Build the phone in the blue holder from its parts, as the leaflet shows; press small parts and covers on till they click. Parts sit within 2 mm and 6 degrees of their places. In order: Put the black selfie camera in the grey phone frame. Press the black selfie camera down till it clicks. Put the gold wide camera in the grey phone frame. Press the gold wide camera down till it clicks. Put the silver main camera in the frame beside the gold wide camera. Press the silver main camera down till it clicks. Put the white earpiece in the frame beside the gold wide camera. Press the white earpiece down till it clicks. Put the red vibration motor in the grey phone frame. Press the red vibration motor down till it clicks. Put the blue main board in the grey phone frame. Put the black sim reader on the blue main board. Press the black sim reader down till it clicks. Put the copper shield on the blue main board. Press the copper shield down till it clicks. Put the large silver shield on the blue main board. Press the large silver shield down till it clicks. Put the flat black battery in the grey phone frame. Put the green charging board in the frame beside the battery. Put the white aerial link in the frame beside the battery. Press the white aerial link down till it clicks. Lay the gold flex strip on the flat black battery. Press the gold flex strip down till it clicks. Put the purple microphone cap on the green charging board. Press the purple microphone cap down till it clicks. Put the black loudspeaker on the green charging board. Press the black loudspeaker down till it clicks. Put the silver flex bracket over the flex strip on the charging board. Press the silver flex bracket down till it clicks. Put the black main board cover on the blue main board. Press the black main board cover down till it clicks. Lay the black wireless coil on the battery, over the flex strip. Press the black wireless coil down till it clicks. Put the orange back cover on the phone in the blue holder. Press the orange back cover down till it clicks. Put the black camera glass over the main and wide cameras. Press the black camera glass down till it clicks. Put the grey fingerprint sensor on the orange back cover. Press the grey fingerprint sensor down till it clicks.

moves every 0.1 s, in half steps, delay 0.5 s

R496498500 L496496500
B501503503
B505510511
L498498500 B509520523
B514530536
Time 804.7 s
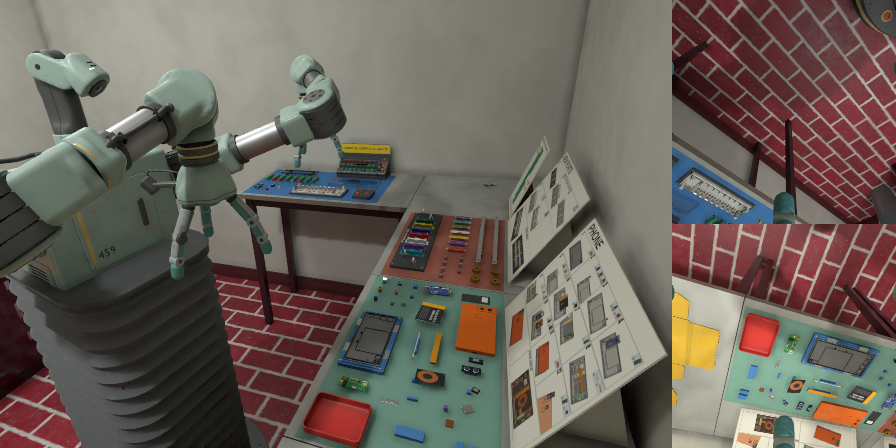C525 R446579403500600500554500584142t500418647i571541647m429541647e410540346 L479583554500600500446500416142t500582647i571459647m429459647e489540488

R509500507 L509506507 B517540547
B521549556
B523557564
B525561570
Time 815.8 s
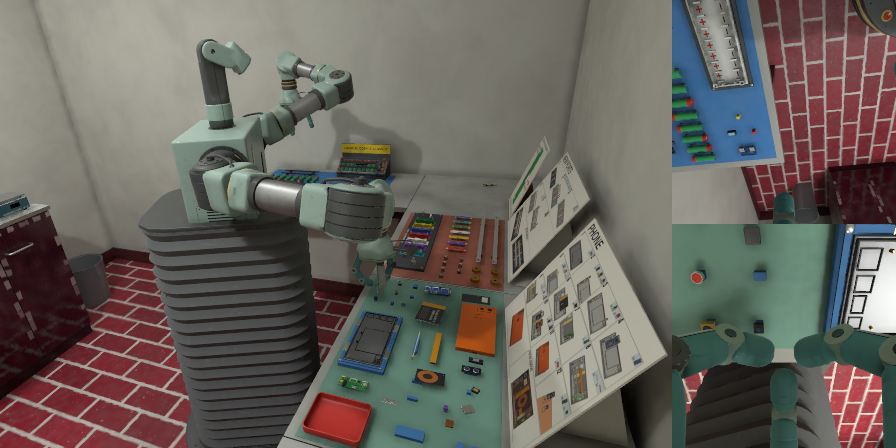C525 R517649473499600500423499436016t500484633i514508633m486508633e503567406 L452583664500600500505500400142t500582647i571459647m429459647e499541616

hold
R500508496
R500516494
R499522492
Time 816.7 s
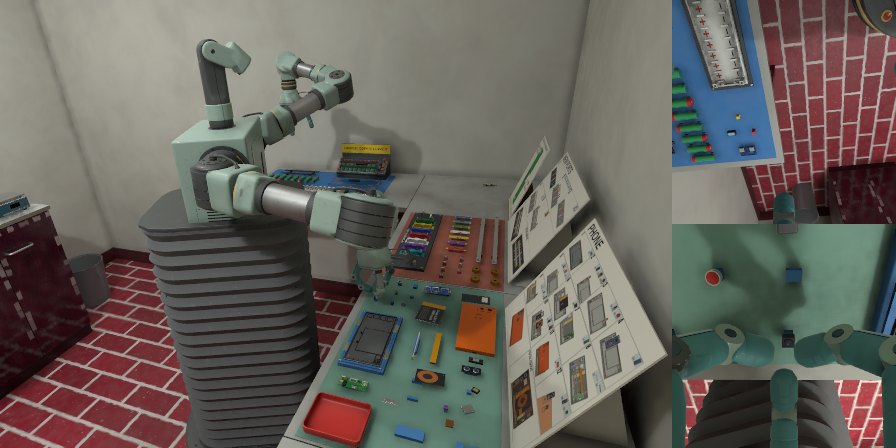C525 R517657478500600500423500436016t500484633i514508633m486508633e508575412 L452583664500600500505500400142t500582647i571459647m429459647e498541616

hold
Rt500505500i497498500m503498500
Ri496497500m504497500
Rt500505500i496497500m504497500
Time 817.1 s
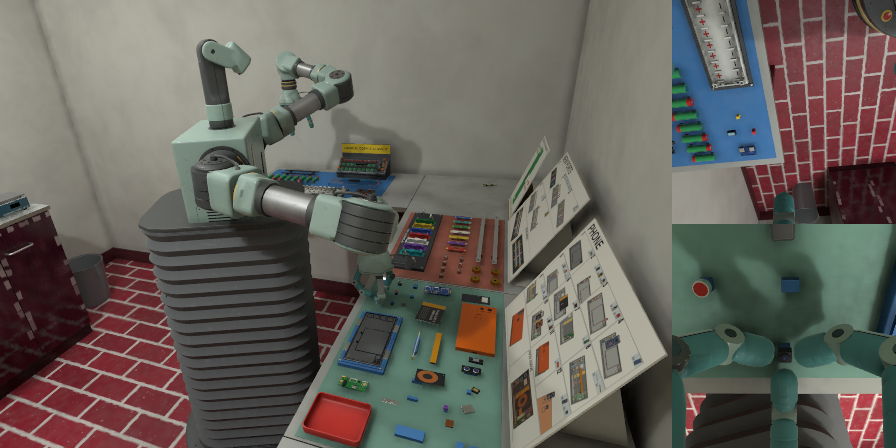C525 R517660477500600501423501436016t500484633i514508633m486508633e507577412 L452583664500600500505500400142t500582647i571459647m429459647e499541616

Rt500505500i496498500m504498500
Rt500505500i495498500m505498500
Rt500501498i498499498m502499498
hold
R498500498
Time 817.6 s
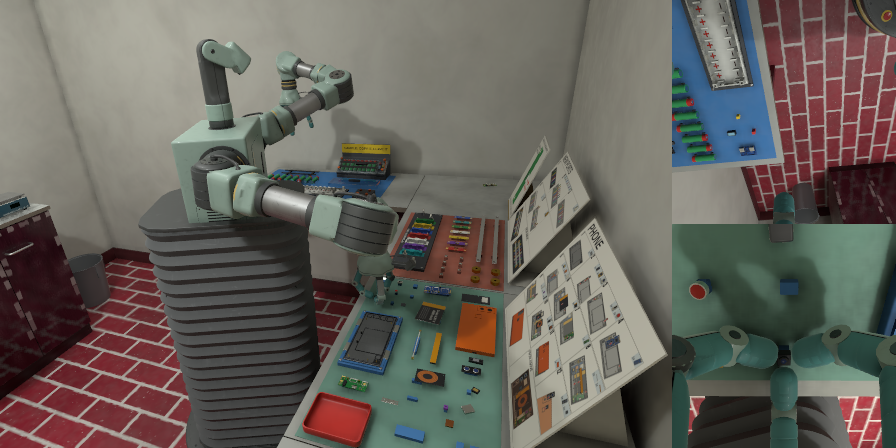C525 R517661477500600500423501436010t500488633i512507633m488507633e507577412 L452583664500600500505500400142t500582647i571459647m429459647e498541616

R498496498
R498494500
R498490500
R498490498
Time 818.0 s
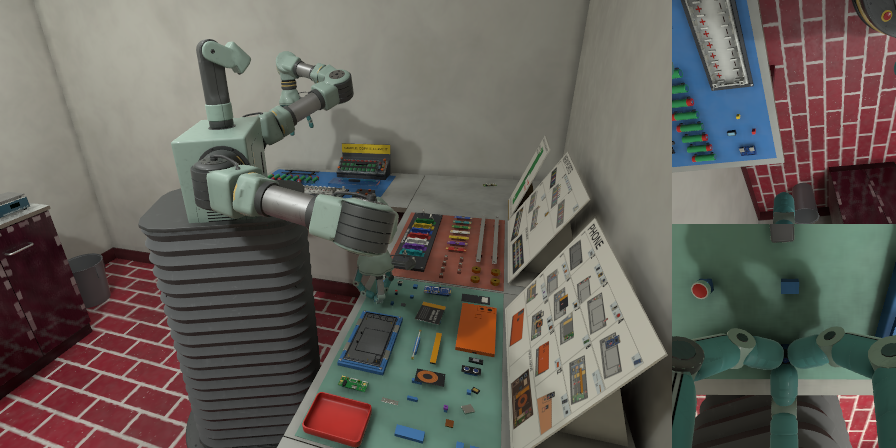C525 R517660477500600501423501436006t500491634i510506634m490506634e507577412 L452583664500600500505500400142t500582647i571459647m429459647e498541616

R498490498
R498492498
hold
hold
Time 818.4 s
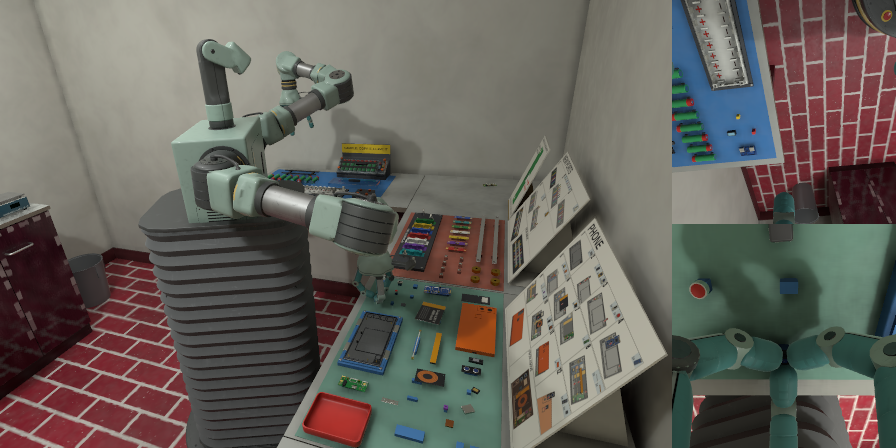C525 R517660477500600500423500436006t500490632i510505632m490505632e507577412 L452583664500600500505500400142t500582647i571459647m429459647e499541616

hold
R498482496
R497466488
R489458459
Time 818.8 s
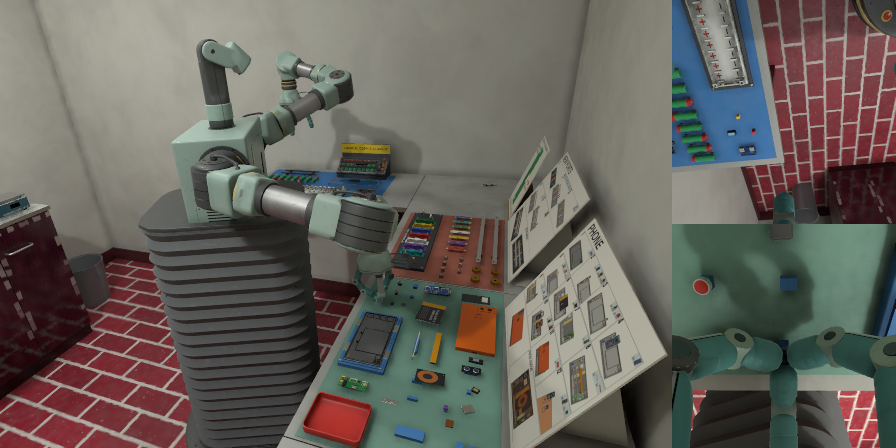C525 R517659477500600500423501436006t500490632i510505632m490505632e507576412 L452583664500600500505500400142t500582647i571459647m429459647e498541616

R481464427
R473480400
R471496396
R476514419
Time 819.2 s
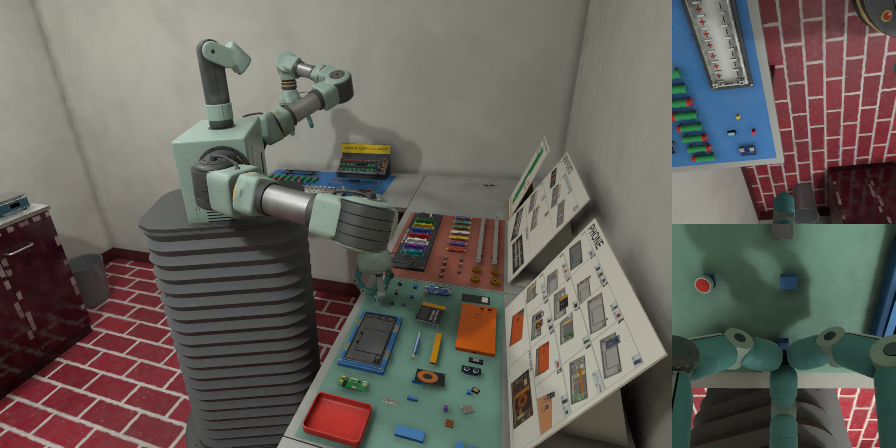C525 R517658477500600500423501436006t500490632i510505632m490505632e507576412 L452583664500600500505500400142t500582647i571459647m429459647e498541616

R487524453
R493522480
R498512494
hold
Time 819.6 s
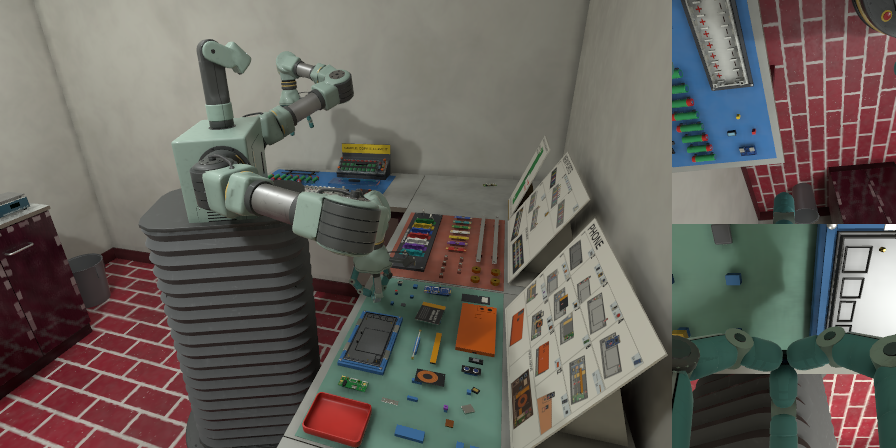C525 R514652465501600501423501436006t500490632i510505632m490505632e500571402 L452583664500600500505500400142t500582647i571459647m429459647e498541616

hold
hold
R498502500
R498506500
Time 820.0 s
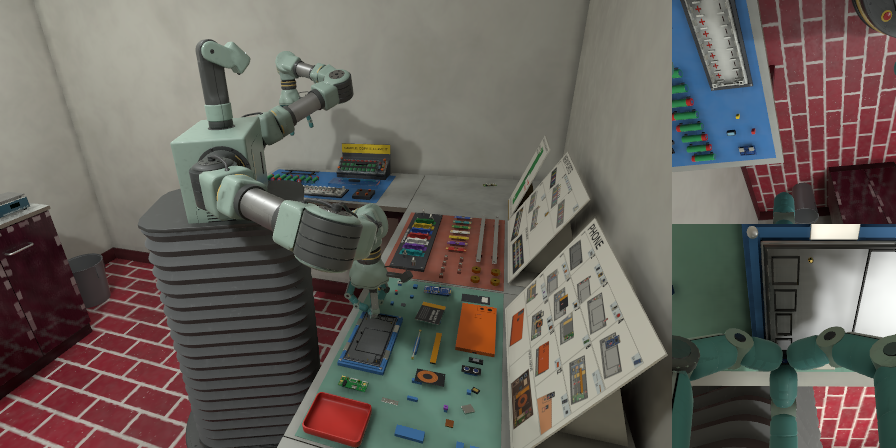C525 R512656457500600501423501436006t500490632i510505632m490505632e492573394 L452583664500600500505500400142t500582647i571459647m429459647e499541616

R498508500
R498506500
hold
hold
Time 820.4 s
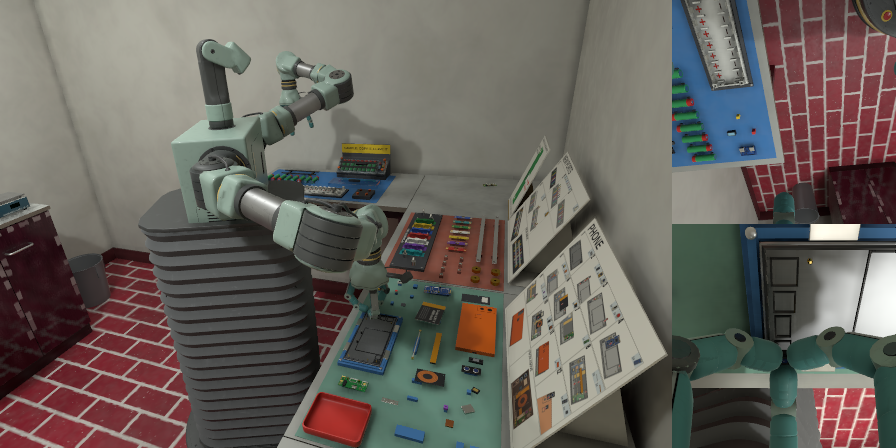C525 R512656457500600501423501436006t500490632i510505632m490505632e492573394 L452583664500600500505500400142t500582647i571459647m429459647e499541616

hold
R498500500
R498502500
hold
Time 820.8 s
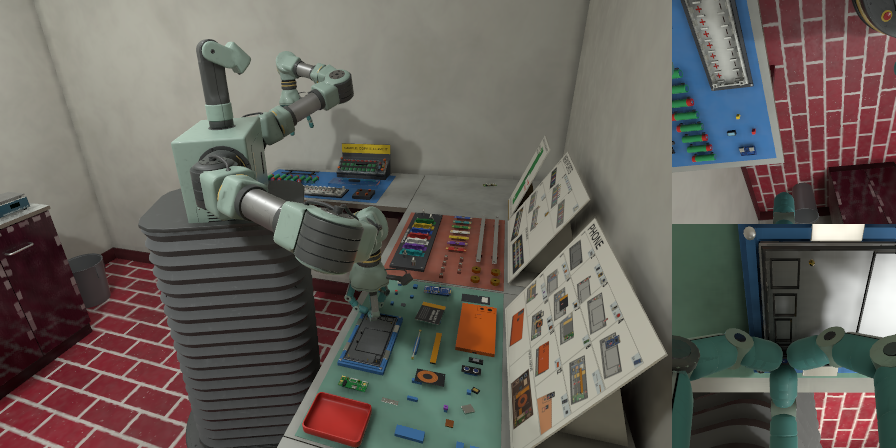C525 R512658457500600501423501436006t500490632i510505632m490505632e493574394 L452583664500600500505500400142t500582647i571459647m429459647e499541616

Rt500501500
Rt500501500i499500500m501500500
Rt500499500i501500500m499500500
Rt500498500i502501500m498501500
hold
Rt500498500i501501500m499501500
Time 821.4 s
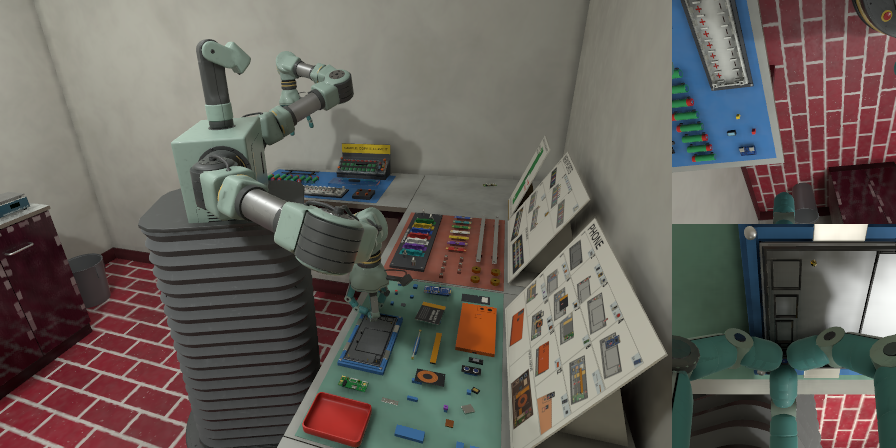C525 R512658457500600501423501436006t500490632i510505632m490505632e493574394 L452583664500600500505500400142t500582647i571459647m429459647e499541616

hold
Rt500499500
hold
hold
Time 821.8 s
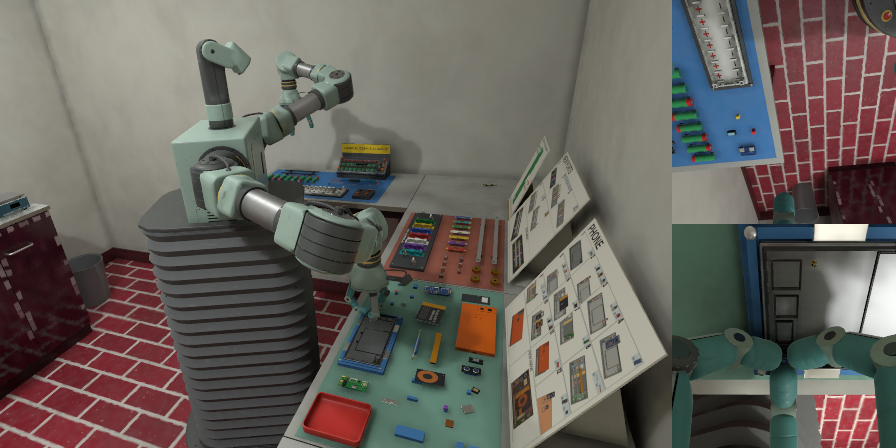C525 R512658457500600501423501436007t500489632i511505632m490505632e493574394 L452583664500600500505500400142t500582647i571459647m429459647e499541616

R498490498
R498484498t500504500i497498500m503498500
R498484500t500505500i496498500m504498500
R498490500
Rt500505500i496498500m504498500
R496498498t500504500i496498500m504498500
R496502498t500504500i496498500m504498500
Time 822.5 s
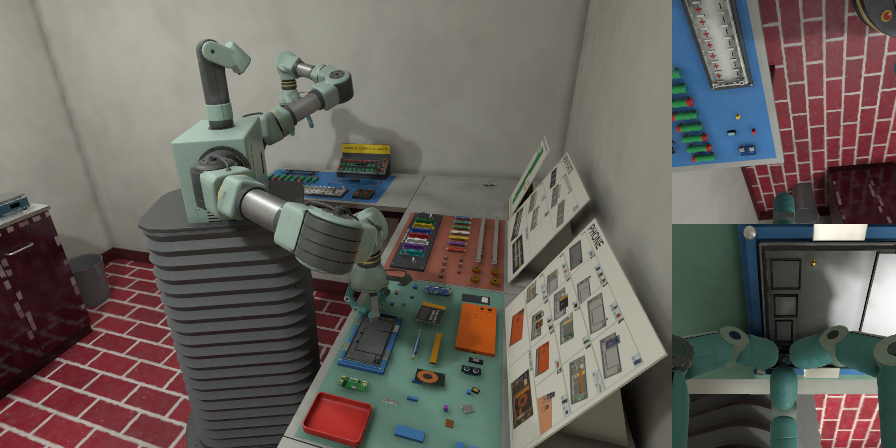C525 R512658457500600501423501436010t500487632i511506632m489506632e493574394 L452583664500600500505500400142t500582647i571459647m429459647e499541616

R496508498t500502498i497498498m503498498
R498512500t500504498i496497497m504497497
R498514500t500504497
R498514500
R498518498t500505496i493496495m507495495
